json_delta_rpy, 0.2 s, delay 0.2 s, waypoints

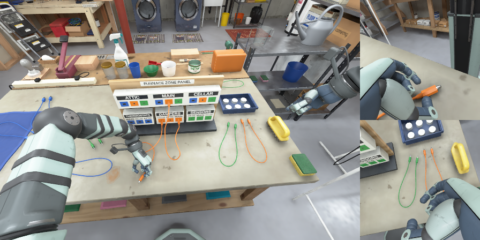R 463 -335 347, -20 79 -58, 58 -38 -72, 20, tips 13 17 91, 14 62 92, 5 37 62, -8 34 55. L 387 172 20, -51 20 -84, 36 93 1, 15, tips 14 -20 90, 14 -59 92, 5 -36 62, -8 -34 55. Base. Head 0 49. Camera 134 -1 678, 66 0 -75, 0 -100 0

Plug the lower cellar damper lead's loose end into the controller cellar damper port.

{"right": {"position": {"x": -0.4, "y": 0.3, "z": 0.2}, "rotation": {"roll": -0.2, "pitch": 0.0, "yaw": -0.7}, "thumb": {"thumb_x": 0.0, "thumb_y": -0.2, "thumb_z": 0.1}, "index": {"index_x": -0.4, "index_y": 0.2, "index_z": 0.2}, "middle": {"middle_x": 0.7, "middle_y": 0.1, "middle_z": -0.3}, "ring": {"ring_x": 0.0, "ring_y": 0.0, "ring_z": 0.1}}, "left": {"position": {"x": -3.9, "y": -5.0, "z": -7.2}, "rotation": {"roll": 0.1, "pitch": 0.2, "yaw": -2.8}, "thumb": {"thumb_x": 0.1, "thumb_y": 0.6, "thumb_z": 0.2}, "index": {"index_x": 0.0, "index_y": -0.5, "index_z": 0.2}, "middle": {"middle_x": 0.0, "middle_y": 0.0, "middle_z": -0.1}, "ring": {"ring_x": 0.0, "ring_y": 0.0, "ring_z": -0.6}}, "base": {"forward": -0.1, "left": -0.6, "turn_left": 0.0}, "head": {"pan": -0.1, "tilt": 0.0}}
